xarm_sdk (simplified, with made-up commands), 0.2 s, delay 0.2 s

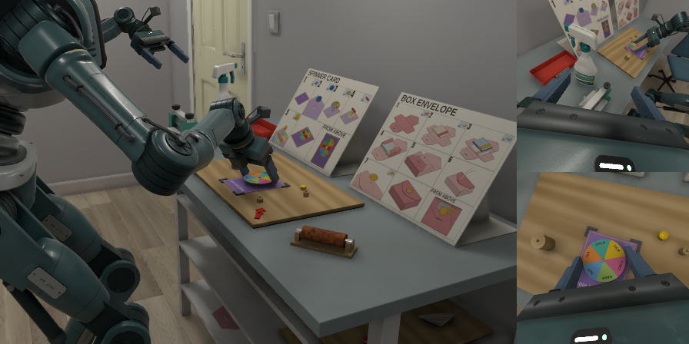R 493 -71 32, 47 35 -81, 61 -79 1, 75. L 367 394 241, 55 -64 -54, -77 -64 -3, 110. Base. Camera 126 -1200 456, 29 90 -33, 95 -30 1
right.set_servo_cartesian([492.8, -70.6, 32.3, 179.4, -35.8, 38.1])
right.set_gripper_position(583)
left.set_servo_cartesian([366.7, 394.3, 241.5, -176.7, -57.5, -53.3])
left.set_gripper_position(850)
base.move(0.0, 0.0, 0.0)

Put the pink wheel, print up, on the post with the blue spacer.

right.set_servo_cartesian([492.6, -70.5, 30.7, 179.4, -35.8, 38.1])
right.set_gripper_position(577)
base.move(-0.2, -0.2, 0.0)
